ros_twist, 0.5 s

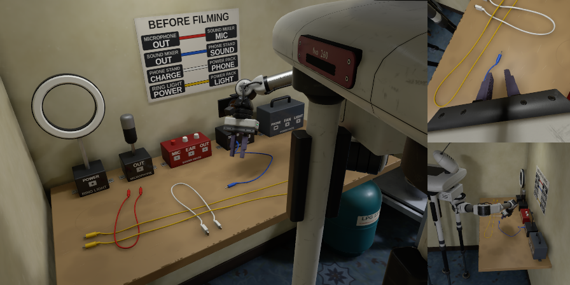R 582 221 94, -45 25 -86, 49 87 -1, 25. Base. Camera -315 352 583, 90 -5 -44, -9 -99 -7

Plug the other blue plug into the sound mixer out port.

twist: {linear: {x: -0.082, y: 0.021, z: -0.064}, angular: {x: -0.02, y: 0.00, z: -1.06}}
gripper: {position: 0.025}
cmd_vel: {linear: {x: 0.000, y: 0.000}, angular: {z: 0.000}}
